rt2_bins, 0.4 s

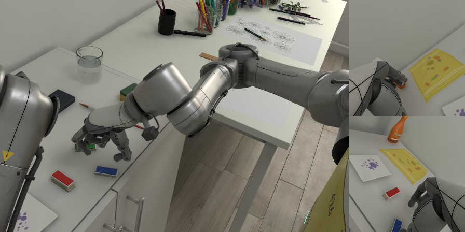R 547 -70 59, 1 -1 -100, 95 31 1, 30, tips 14 18 122, 16 83 123, 7 47 80, -11 44 71. L 644 201 204, 0 0 -100, -100 0 0, 104, tips 9 10 133, 25 -112 135, 6 -113 135, -11 -113 131. Camera 223 410 656, 27 -73 -62, -88 -45 15

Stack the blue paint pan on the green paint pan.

0 125 124 128 129 128 136 180 128 128 128 128 128 128 128 128 128 128 128 128 128 128 128 128 128 128 0 128 128 128 128 128 128 128 128 128 128 128 128
